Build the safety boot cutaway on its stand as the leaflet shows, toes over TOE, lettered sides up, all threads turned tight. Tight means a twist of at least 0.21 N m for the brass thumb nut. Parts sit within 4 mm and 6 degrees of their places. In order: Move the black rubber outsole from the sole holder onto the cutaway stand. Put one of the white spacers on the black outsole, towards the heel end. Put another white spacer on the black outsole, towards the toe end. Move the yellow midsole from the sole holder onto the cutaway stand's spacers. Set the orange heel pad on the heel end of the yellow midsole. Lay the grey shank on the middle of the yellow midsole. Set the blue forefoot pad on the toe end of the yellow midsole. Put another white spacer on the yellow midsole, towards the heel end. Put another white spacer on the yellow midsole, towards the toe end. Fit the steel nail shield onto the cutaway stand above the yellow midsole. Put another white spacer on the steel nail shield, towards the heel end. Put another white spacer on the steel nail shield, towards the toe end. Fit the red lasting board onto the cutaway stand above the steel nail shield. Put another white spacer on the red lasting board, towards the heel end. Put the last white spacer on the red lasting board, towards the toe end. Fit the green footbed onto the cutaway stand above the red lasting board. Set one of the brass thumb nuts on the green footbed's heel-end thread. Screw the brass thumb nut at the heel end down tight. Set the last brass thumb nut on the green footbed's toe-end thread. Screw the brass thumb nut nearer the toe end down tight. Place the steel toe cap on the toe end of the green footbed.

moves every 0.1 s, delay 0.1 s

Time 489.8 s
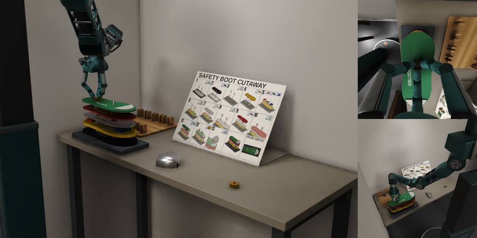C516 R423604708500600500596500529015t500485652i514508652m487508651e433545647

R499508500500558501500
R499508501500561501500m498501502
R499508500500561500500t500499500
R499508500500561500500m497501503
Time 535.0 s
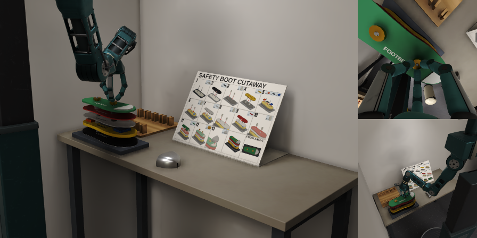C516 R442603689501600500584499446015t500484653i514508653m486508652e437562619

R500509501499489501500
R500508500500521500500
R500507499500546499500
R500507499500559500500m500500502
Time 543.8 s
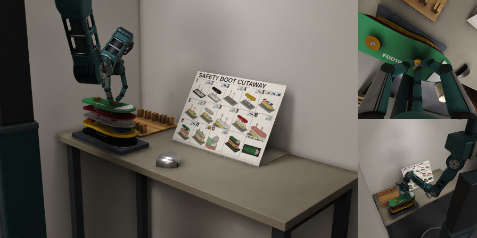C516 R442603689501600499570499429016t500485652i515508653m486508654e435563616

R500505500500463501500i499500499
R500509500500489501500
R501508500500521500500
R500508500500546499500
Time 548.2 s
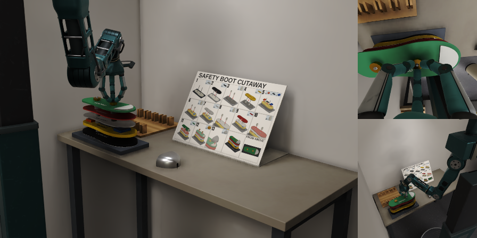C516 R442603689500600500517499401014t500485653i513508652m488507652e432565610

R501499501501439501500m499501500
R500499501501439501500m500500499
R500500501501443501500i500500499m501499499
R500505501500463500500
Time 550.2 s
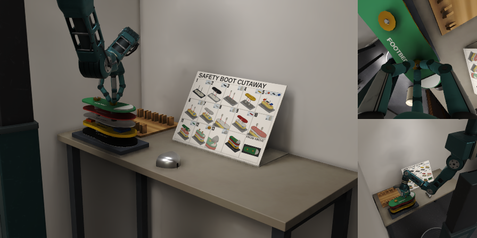C516 R442604689501600500597500474015t500484653i513507652m486508653e438560623

R500508499499546500500
R500508499499559500500i502501502
R499508499499562500500i503502502
R499508499500562500500m502499499
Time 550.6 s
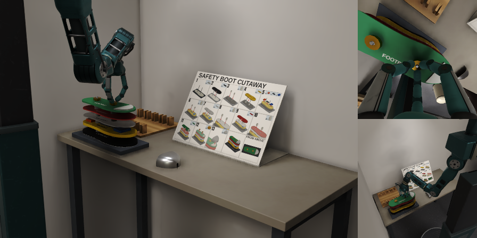C516 R442604689501600500565499424014t500485653i512507651m485509653e436563617

R499507499501555501500
R499503499501515501500i504502503
R499498500500471500500t500499500
R500497500499446500500
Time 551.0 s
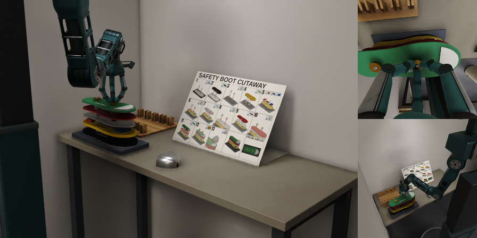C516 R442604689500600500520500402014t500485653i512507651m486508652e432565610

R501498501500440500500
R501499501501439501500i500500499m500500501
R500500501501443501500i498499499
R500505501500463501500t500501500
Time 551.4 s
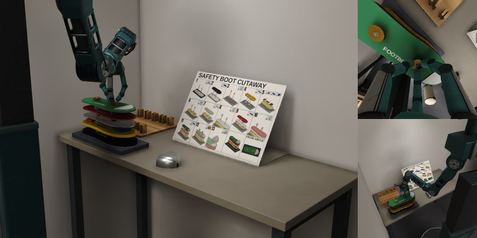C516 R442603689501600500589500455016t500484653i515509653m487508652e437562619

R500509500500489500500
R501509500500522500500
R501509500500546500500m499501501
R500508501500559500500
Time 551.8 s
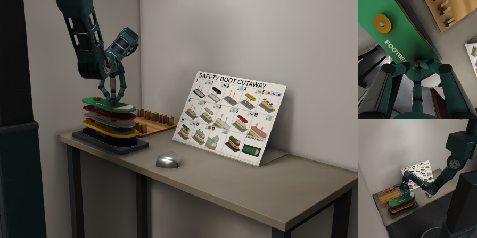C516 R442604689500600500590500457014t500484653i514508653m488507651e438561622

R499508501500562500500
R499508501500563500500t500499500m497502502
R500508501501559500500
R500507501501539500500m497502503
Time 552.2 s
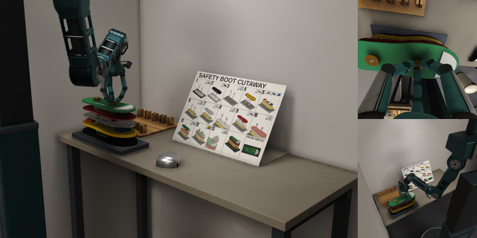C516 R442604689500600499538499407013t500485652i514508653m488507651e433564612

hold
Ri501500500m496502504
Rm495503504
R499506502500498500500t500496501i504502500m492505504
R499502502500483500500t500489501i509505500m485509504
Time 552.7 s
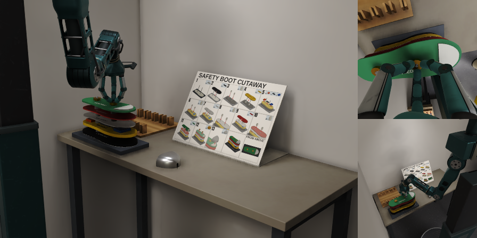C516 R442604689500600500506500400013t500484652i513508652m488507651e431565610

R500498502500465500500t500484501i511507500m480512504
R500497501500454500500t500490500i508504500m479512503
R500497500501452500500t500498499i503502500m494503499
R500498500501452500500m503498498
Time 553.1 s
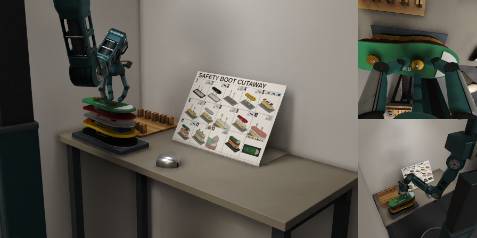C516 R442604689500600499545499411043t500470653i523513652m472516655e434564613

R501499500501452500500m506496498
R501501501500452500500t500501500
R501504501500455500500
R500507501500471500500
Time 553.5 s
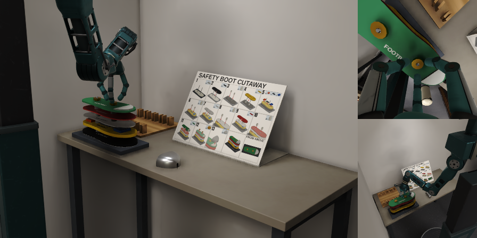C516 R442603689500600500587500451040t500472652i524514652m475515653e438561621

R500508500500488500500
R500508499
R500506499
R500504500
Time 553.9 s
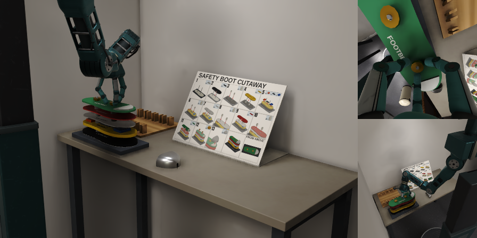C516 R442606689501600500599499484039t500473652i524514652m476514652e439559624

hold
hold
Rt500502500i498499500m502499500
Rt500504500i496498500m504498500
Rt500504500
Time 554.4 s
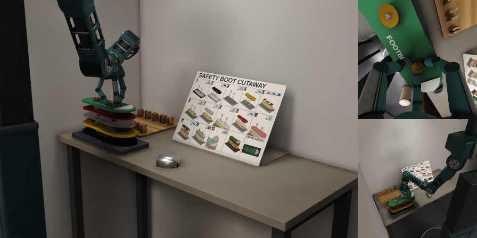C516 R442607689500600500599500484038t500473652i523513652m476514652e439559624

Rt500504500i496498500m504498500
Rt500504500i496498500m504498500
Rt500504500i496498500
Rt500504500i500500501m499500500
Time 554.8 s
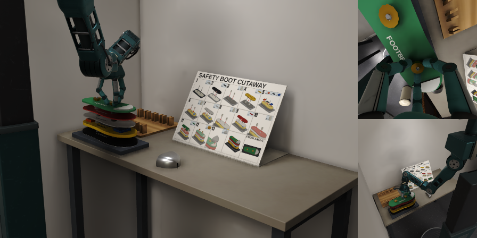C516 R442607689500600500599500484028t500478652i519511652m480511652e439559624

Rt500504498i494496497m506496497
Rt500516492i479488488m521488488
Rt500526484i467481475m533481476
R500501500500502500500t500529482i464480471m536479472
R500501500500513500500i465480472m535480473
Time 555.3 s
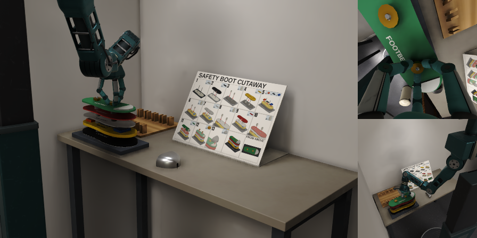C516 R442607689501600500599499484022t500481651i517510651m482510651e439559624

R500500500500525500500t500528483i466480473
R500500500500535500500
R500500500500539500500
R499500500500538500500
